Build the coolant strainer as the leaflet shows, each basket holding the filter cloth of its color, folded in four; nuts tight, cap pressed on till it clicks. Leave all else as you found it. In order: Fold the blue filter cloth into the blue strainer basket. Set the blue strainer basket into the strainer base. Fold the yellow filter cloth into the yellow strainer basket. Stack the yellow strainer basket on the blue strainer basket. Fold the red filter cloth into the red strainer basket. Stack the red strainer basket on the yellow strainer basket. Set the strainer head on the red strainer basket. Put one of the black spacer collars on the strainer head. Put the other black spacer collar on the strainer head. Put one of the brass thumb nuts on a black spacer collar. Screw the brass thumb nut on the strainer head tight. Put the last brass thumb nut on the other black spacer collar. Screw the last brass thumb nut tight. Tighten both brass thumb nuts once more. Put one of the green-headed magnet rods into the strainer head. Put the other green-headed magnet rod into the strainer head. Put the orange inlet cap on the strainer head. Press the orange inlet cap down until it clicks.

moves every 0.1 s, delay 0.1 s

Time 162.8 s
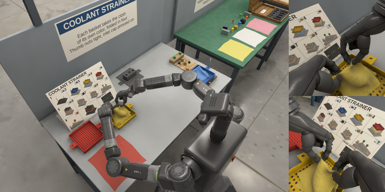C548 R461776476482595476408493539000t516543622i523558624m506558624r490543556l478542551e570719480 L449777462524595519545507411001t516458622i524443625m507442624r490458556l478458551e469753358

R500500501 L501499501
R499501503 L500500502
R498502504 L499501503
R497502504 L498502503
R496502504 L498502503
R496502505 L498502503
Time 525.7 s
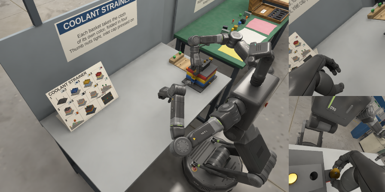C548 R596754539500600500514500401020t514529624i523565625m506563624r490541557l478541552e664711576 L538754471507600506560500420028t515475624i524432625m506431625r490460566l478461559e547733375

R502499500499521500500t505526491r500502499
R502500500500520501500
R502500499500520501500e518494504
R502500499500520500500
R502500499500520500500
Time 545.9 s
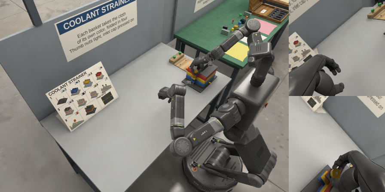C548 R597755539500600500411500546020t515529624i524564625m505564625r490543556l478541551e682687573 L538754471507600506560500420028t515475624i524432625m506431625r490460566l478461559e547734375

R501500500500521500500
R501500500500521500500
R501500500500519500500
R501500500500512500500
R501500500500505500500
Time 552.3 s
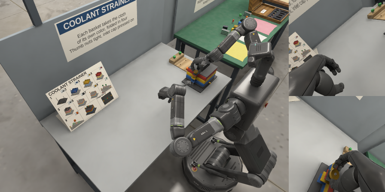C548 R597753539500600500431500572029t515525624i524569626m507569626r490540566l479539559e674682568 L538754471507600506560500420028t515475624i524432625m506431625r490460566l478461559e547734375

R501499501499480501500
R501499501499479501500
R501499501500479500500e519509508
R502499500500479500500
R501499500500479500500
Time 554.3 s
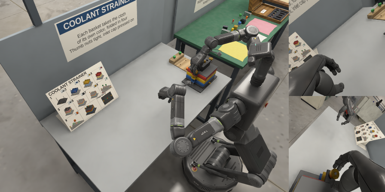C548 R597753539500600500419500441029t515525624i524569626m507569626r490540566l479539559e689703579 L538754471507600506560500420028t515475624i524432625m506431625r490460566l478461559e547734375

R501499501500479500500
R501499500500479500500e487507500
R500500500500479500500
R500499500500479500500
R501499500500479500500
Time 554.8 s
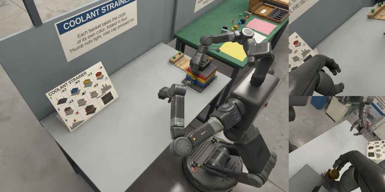C548 R597753539500600500445500416029t515525624i524569626m507569626r490540566l479539559e682708580 L538754471507600506560500420028t515475624i524432625m506431625r490460566l478461559e547734375

R501499500500479500500e484504498
R501500500500479500500
R501499500500479500500
R501499500500479500500
R501500500500479500500e482501495
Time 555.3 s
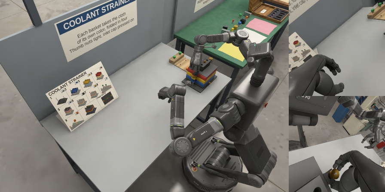C548 R597753539500600500479500402029t515525624i524569626m507569626r490540566l479539559e673710579 L538754471507600506560500420028t515475624i524432625m506431625r490460566l478461559e546734375

R501499500500479500500
R501498500500479500500
R502500500500479500500
R501500500501479500500
R501502500501479500500e483500493
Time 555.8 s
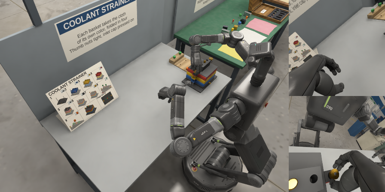C548 R597753539500600499511500401029t515525624i524569626m507569626r490540566l479539559e664712576 L538754471507600506560500420028t515475624i524432625m506431625r490460566l478461559e547733375

R501503500500483500500t500502500i500498500m500498500
R502503500500491500500t500510498i499494499m499494498r500500499l500500499
R502502501t500502500i500498500m499498500r500499500l500500501
Rr500500501
R502501500500500500500t500499500r500500501l500500501
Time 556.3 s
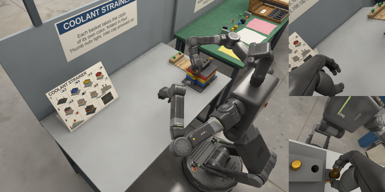C548 R596755539500600500537500407024t515528624i524566625m506566625r490540565l479539559e659712574 L538754471507600506560500420028t515475624i524432625m506431625r490460566l478461559e546734375

R501500500t500502500i500498500m500498500
Rt501513497i499493498m500493497r500500498l500500498
Rt502523493i498488497m500489496r500500497l501500497
Rt501519494i498490497m500491496
Rt501519494i498489497m500490496r500500497l501501497
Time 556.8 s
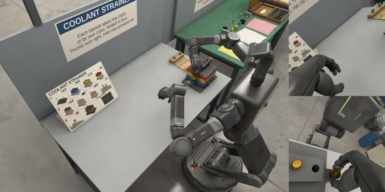C548 R597755540500600500537500407021t515529624i524565625m506566625r490540565l479539558e658712574 L538754471507600506560500420028t515475624i524432625m506431625r490460566l478461559e546734375

Rr500500497
Rt501520494m500489496l501500498
Rr500500497l500500498
Rt502521493l500500498
Ri499489497r500500497l500500498
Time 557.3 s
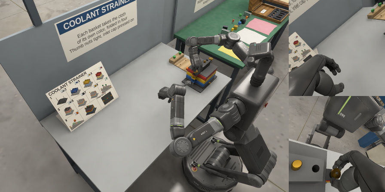C548 R597755540500600500537500407021t515529624i523565625m506566625r490540560l479540555e658712574 L538754471507600506560500420028t515475624i524432625m506431625r490460566l478461559e546734375

Rt502522492i499488496r500501497l500501498
Rm499488495l500501498
R501499500500503500500t501523492i498488496
R502499500500511500500r499501499l500501499
R502499500500517500500t502525491i497487496m500487495e516498506
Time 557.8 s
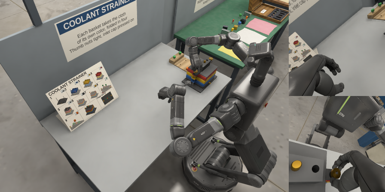C548 R597755540500600500534500406020t516530624i524564625m506566625r491541557l479541552e659712574 L538754471507600506560500420028t515475624i524432625m506431625r490460566l478461559e546734375

R501499500500520500500t502526490r499501499l500501499
R501499500500520500500r500502499
R501499500500521501500
R501499500500521501500
R501499500500520501500e519495505
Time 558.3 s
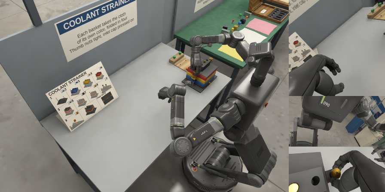C548 R597755540500600500501500400020t515530624i524564625m507566625r490543556l478542551e667712577 L538754471507600506560500420028t515475624i524432625m506431625r490460566l478461559e547734375

R501499500500520500500
R501499500500520500500
R501499500500521500500
R501499500500521501500
R501499500500520501500
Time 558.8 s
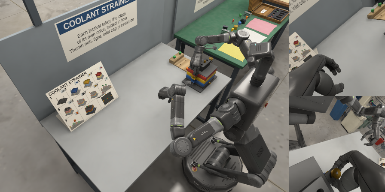C548 R597755539500600500467500406020t515530624i524564625m507566625r490543556l478542551e676711579 L538754471507600506560500420028t515475624i524432625m506431625r490460566l478461559e547734375

R501499500500520500500e518493502
R500499500500520500500
R500499500500520500500
R501499500500520501500
R501499500500520501500e514490499
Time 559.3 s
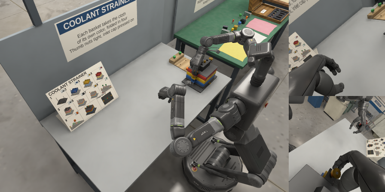C548 R597755539500600500437500423020t515530624i524564625m507566625r490543556l478542551e684708580 L538754471507600506560500420028t515475624i524432625m506431625r490460566l478461559e547734375

R500499500500520500500
R500499500500521500500
R500499501499517500500t504526490m499486494
R500499501500510500500
R500499501500503500500
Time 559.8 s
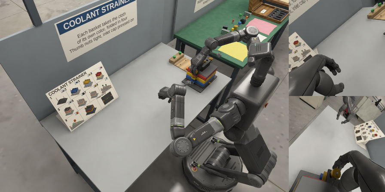C548 R597755539500600500416499446020t515530624i524564625m506566625r490543556l478542551e689703579 L538754471507600506560500420028t515475624i524432625m506431625r490460566l478461559e546734375

hold
hold
hold
R501499500500508500500
R501499500500515500500e505488497
R501499500500520500500
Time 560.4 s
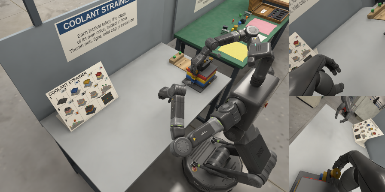C548 R597755539500600500413500450020t516530624i524564625m506565625r490543556l478542551e690702579 L538754471507600506560500420028t515475624i524432625m506431625r490460566l478461559e546734375

R501499500500520500500
R501499500500521500500
R500499501500520500500e500484495
R500499501500521500500
R501499501500521500500
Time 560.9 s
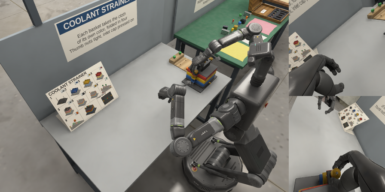C548 R597755539500600500402500482020t516530624i524564625m506565625r490543556l478542551e691695577 L538754471507600506560500420028t515475624i524432625m506431625r490460566l478461559e547734375

R501499501500521500500
R500499501500521500500
R500499501500520500500
R501499501500521500500
R501499501500520500500e487488493
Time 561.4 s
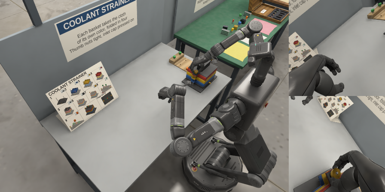C548 R597755539500600500401500517020t516530624i524564625m506565625r490543556l478542551e688690575 L538754471507600506560500420028t515475624i524432625m506431625r490460566l478461559e547734375

R501499501500521500500
R501499501500520500500t501526490m499487495
R501499501500521500500
R501499501500521500500
R501499501500521500500
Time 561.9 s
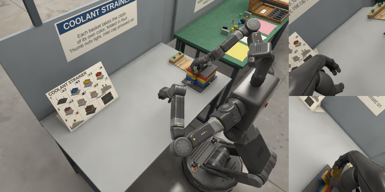C548 R597755539500600500413500550020t516530624i524564625m506565625r490543556l478542551e681685572 L538754471507600506560500420028t515475624i524432625m506431625r490460566l478461559e547734375

R501499501500520500500
R501499501500519500500e482490490
R501499501500512500500
hold
R501499501500501500500
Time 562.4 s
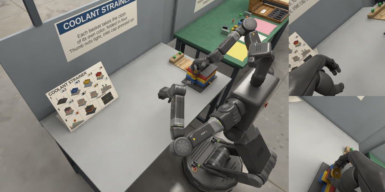C548 R597755539499600500433499574020t515530624i524564625m505565625r490543556l478542551e673681568 L538754471507600506560500420028t515475624i524432625m506431625r490460566l478461559e546734375

hold
hold
R501499501500508499500
R501499501499515499500
R501499501500520500500
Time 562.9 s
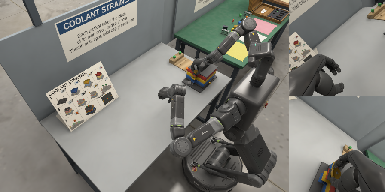C548 R597755539500600500438499579020t515530624i524564625m505565625r490543556l478542551e671681567 L538754471507600506560500420028t515475624i524432625m506431625r490460566l478461559e546734375

R501499501500520500500
R501499501500520500500e482493488
R501499501499521500500
R501499501500521500500
R502499501500520500500
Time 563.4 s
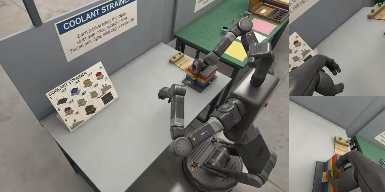C548 R597755539499600500469500595020t515530624i523564625m505565625r490543556l478542551e663678562 L538754471507600506560500420028t515475624i524432625m506431625r490460566l478461559e546734375

R502499501500520500500
R501499501500520500500
R501499501500520500500
R502499501500520500500e486499490
R502499501500521500500
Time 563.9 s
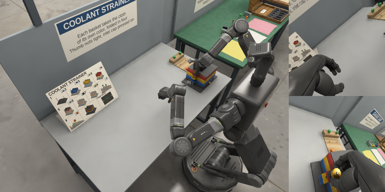C548 R596755539499600500503500600020t515530624i523564625m505565625r490543556l478542551e655678558 L538754471507600506560500420028t515475624i524432625m506431625r490460566l478461559e546734375

R502499501500520499500
R502499500499520500500
R502499500499520500500
R502499500499521500500
R502499500500520500500
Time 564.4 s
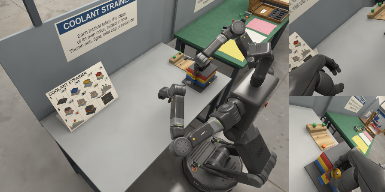C548 R596755539500600500537500593020t515530624i523564625m505565625r490543556l478542551e649679555 L538754471507600506560500420028t515475624i524432625m506431625r490460566l478461559e546734375

R502499500500520500500e491501493
R502499500500519500500
R502499500499513500500
hold
hold
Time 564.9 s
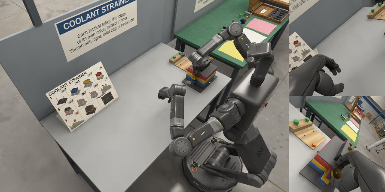C548 R596755539500600500562500579020t515530624i523564625m505566625r490543556l478542551e645680552 L538754471507600506560500420028t515475624i524432625m506431625r490460566l478461559e546734375

Rt501520493i499490497m500490496
Rt500507498i500497499m500497499
Rt500499500i500501500m500501500
Rt500499500i499501500
Rt500498500i499502500m500502500
Rt500498500i500502500m500503500
Rt500498500i500502500
Rm499504500
R502500501500498501500
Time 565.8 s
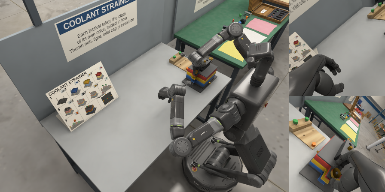C548 R596755539500600500562500578027t515526624i524568626m506568626r490543556l478542551e645680552 L538754471507600506560500420028t515475624i524432625m506431625r490460566l478461559e546734375

R502499501500492501500
R503498501500484501500m500504500
R503496501499479500500
R502496502499478500500m500504500
R501497502499478500500m500505500
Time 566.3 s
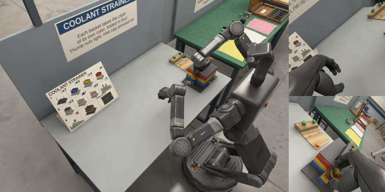C548 R596755539500600501548499588028t515526624i524569626m505568625r490543556l478542551e647679553 L538754471507600506560500420028t515475624i524432625m506431625r490460566l478461559e546734375

R501497502500478501500
R501498501500478501500
R501499500500478501500e513496506
R501499500500478500500
R501499500500479500500m501498500r500499502l500499501
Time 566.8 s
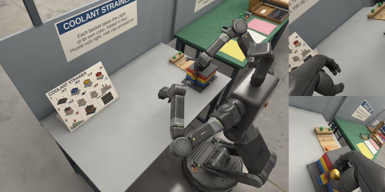C548 R597754539500600500514500599030t515526624i524569626m505573625r490543556l478542551e653678556 L538754471507600506560500420028t515475624i524432625m506431625r490460566l478461559e546734375

R501499500500479500500t500499500m501496500r500498504l500498504
R501499500500479500500r500497505l501497504
R501499500500479500500r500499506l501499505
R502499500500479500500e517501510
R502499501499479500500r500500504l500500502
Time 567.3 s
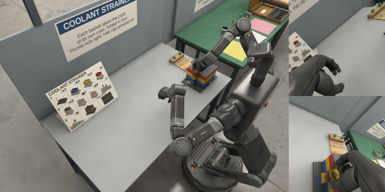C548 R596754539500600501477499597029t514525624i524569626m506569625r490540561l479539555e660678561 L538754471507600506560500420028t515475624i524432625m506431625r490460566l478461559e546734375

R501499501500479500500l500500502
R501500500500479500500r500500502
R502500500500479500500r500500502l500500502e518505510
R502499501499480501500
R501499501500480501500
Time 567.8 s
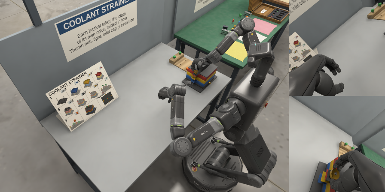C548 R597754539500600500444500583029t514525624i524569626m506569625r490541565l478539558e669680566 L538754471507600506560500420028t515475624i524432625m506431625r490460566l478461559e547734375

R501499500500479500500
R501499500500479500500
R501499501500479500500e520508509
R502500501500479500500
R502499501500479500500
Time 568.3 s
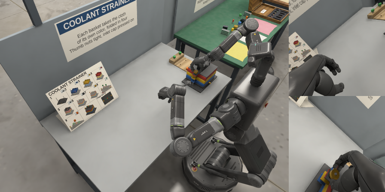C548 R597754539500600500419500558029t514525624i524569626m506569625r490540566l478539559e678684571 L538754471507600506560500420028t515475624i524432625m506431625r490460566l478461559e547734375

R501499500499479500500
R501499501499479501500
R501500501500479501500e515508505
R501499501500479500500
R501499500500480500500
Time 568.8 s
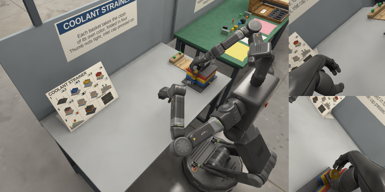C548 R597754539500600500403500525029t514525624i524569626m506569625r490540566l478539559e687689575 L538754471507600506560500420028t515475624i524432625m506431625r490460566l478461559e547734375

R501499500500480500500
R501500501500479500500
R501499501500479500500
R501500501500479500500
R501499501500479500500
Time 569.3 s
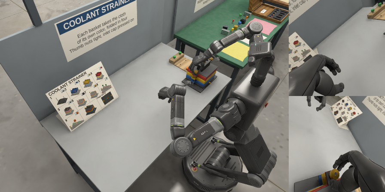C548 R597754539500600500400500490029t514525624i524569626m506569625r490540566l478539559e691694577 L538754471507600506560500420028t515475624i524432625m506431625r490460566l478461559e547733375

R501500501500479500500
R501499500500479501500
R501499500500478501500
R501499500500478500500e495510503
R501500501500479500500
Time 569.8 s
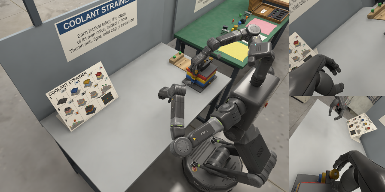C548 R597754539499600500410499456029t514525624i524569626m506569625r490540566l478539559e691701579 L538754471507600506560500420028t515475624i524432625m506431625r490460566l478461559e547733375

R501500500500479500500
R501499500500479500500
R501499500500479500500
R500499501500479500500
R500500501500479500500e484506500
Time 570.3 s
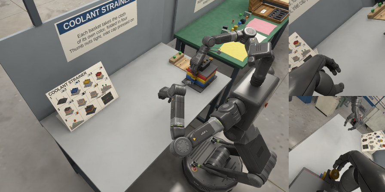C548 R597754539500600500432500427029t514525624i524569626m506569625r490540566l478539559e686706580 L538754471507600506560500420028t515475624i524432625m506431625r490460566l478461559e547734375

R501499500501479500500
R501499500501479500500
R501499500500479500500
R501500500500479500500
R501500500500479500500
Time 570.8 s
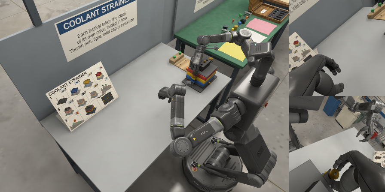C548 R597754539500600500462500407029t514525624i524569626m506569625r490540566l478539559e678709579 L538754471507600506560500420028t515475624i524432625m506431625r490460566l478461559e547733375

R501499500500479500500e482502496
R501499500500479500500
R501499501500480500500
R501499500500479500500
R501499500500479500500e480498493
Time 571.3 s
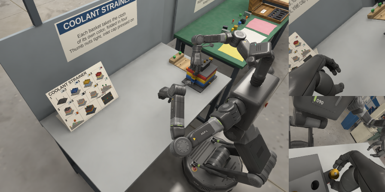C548 R597754539500600500498500400029t514525624i524569626m506569625r490540566l478539559e668711578 L538754471507600506560500420028t515475624i524432625m506431625r490460566l478461559e547733375

R501500500501479500500
R501501500501480500500
R502503500500481500500t501502500i500498499m500498500
R502503500500487500500t501503500i500497500r500500499l501500500
R502503501t501512497i499493498m500495498r500500498l501500499
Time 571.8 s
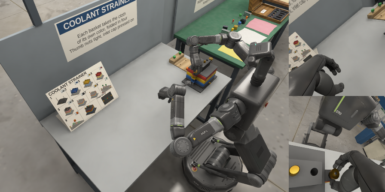C548 R596754539500600500533500405029t514525624i524568625m506569625r490540566l478539559e660712574 L538754471507600506560500420028t515475624i524432625m506431625r490460566l478461559e547733375

Rt500501500i500500501m500499500r499500500l501500500
R502501500t501508498i500497499m500497499r500500499l500500499
Rt502515496i499492498m500493498r500500497l500500498
R501500500t503521493i499489496m500491496
Rt503524492i498489496m500490496r500500497l501500497
Rt504524492i498488496m500490496r500500497
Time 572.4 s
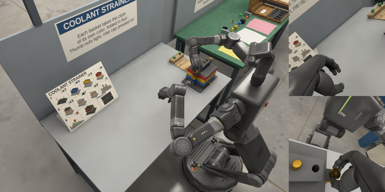C548 R596755540500600500537500407021t514529623i524566625m506565624r490540563l479539557e658712574 L538754471507600506560500420028t515475624i524432625m506431625r490460566l478461559e547733375

Rt503516496i499492498m500493498l501501498
Rm500494498r500500497l500501498
Rl500500498
Rt503518494i498490497m499492497r500501497l500500498
Rt503521493i498489497m499491497l500501498
